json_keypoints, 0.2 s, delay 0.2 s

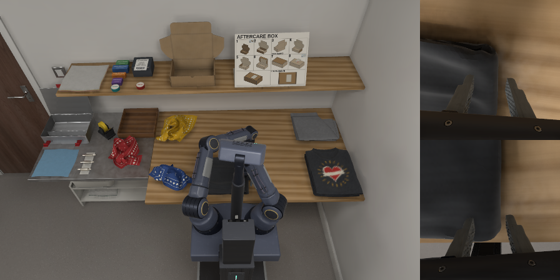R 317 -91 857, -14 10 -98, -1 -99 -10, 42. L 502 -94 857, -14 10 -98, -2 -100 -10, 43. Base. Camera -720 77 2449, 66 3 -75, 1 -100 -3
{"right": {"points": [334.4, -103.7, 975.2, 317.5, -60.6, 860.3, 317.1, -122.2, 853.9]}, "left": {"points": [518.8, -105.6, 975.7, 501.2, -125.0, 854.4, 502.2, -62.7, 860.5]}, "base": [0.0, 0.0, 0.000]}

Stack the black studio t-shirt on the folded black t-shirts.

{"right": {"points": [334.2, -103.6, 970.1, 317.2, -60.6, 855.1, 316.9, -122.2, 848.8]}, "left": {"points": [518.9, -104.5, 969.9, 501.4, -123.9, 848.7, 502.3, -61.6, 854.8]}, "base": [0.0, 0.1, 0.000]}
